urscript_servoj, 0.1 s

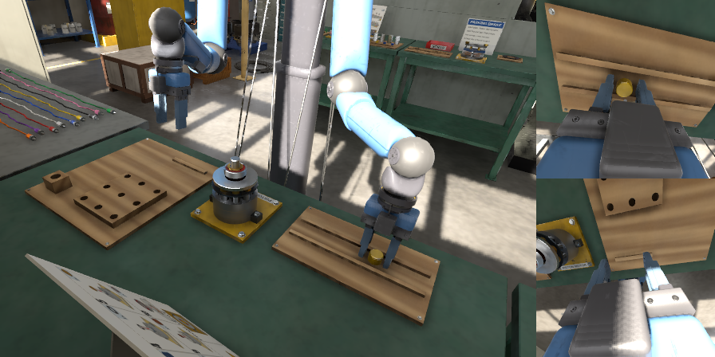R joints -22 3 119 0 -114 22, 431 -72 167, 14 5 -99, 1 -100 -5, 60. L joints 44 8 85 7 -86 -43, 415 497 19, 17 0 -99, 0 -100 0, 41. Torso joints 807. Base. Camera 956 550 516, -71 -43 -55, -55 83 5
servoj([-0.3918, 0.0571, 2.0717, -0.0060, -1.9817, 0.3850]) # right
rq_move(92) # right
servoj([0.7593, 0.1477, 1.4797, 0.1214, -1.5044, -0.7575]) # left
rq_move(143) # left
set_torso([0.807])
set_base([0.000, 0.000, 0.0000])

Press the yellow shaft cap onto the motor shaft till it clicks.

rq_move(251) # left
